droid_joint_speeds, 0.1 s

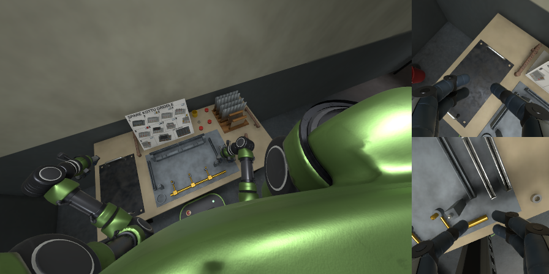R joints 27 -21 112 41 -94 86, 321 -262 138, 0 2 -100, -37 -93 -1, 35, tips 0 -27 145, 12 25 147, -12 26 146. L joints 33 1 126 36 -99 97, 481 414 356, 32 30 -90, 57 -82 -6, 30, tips 0 24 146, 12 -23 147, -12 -23 147. Torso joints 816. Base. Camera 92 -25 1003, 44 -19 -88, -39 -92 0

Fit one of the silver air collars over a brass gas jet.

[1.04, 0.11, -0.25, -0.03, -0.11, -0.36, 0.72, 0.000, 0.000, 0.000, 0.000, 0.000, 0.000, 0.000, 0.000, 0.000, 0.00, 0.00, 0.00, 0.00, 0.00, 0.00, 0.76, 0.000, 0.000, 0.000, 0.000, 0.000, 0.000, 0.000, 0.000, 0.000, 0.000, 0.000, 0.000, 0.00]
